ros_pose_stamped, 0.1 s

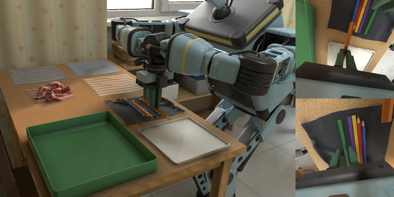R 431 -47 33, 0 2 -100, 100 0 0, 25. L 506 96 88, -1 1 -100, -100 1 1, 10. Base. Camera 1028 847 506, -50 -77 -40, -85 53 5
right_pose: {position: {x: 0.4308, y: -0.0471, z: 0.0332}, orientation: {x: -0.707, y: -0.707, z: -0.006, w: 0.005}}
right_gripper: {position: 0.0251}
left_pose: {position: {x: 0.5060, y: 0.0960, z: 0.0881}, orientation: {x: 0.703, y: -0.711, z: -0.008, w: 0.001}}
left_gripper: {position: 0.0096}
base: {forward: 0.0000, left: 0.0000, turn_left: 0.000}

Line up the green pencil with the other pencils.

right_pose: {position: {x: 0.4317, y: -0.0473, z: 0.0302}, orientation: {x: -0.716, y: -0.698, z: -0.006, w: 0.005}}
right_gripper: {position: 0.0221}
left_gripper: {position: 0.0074}
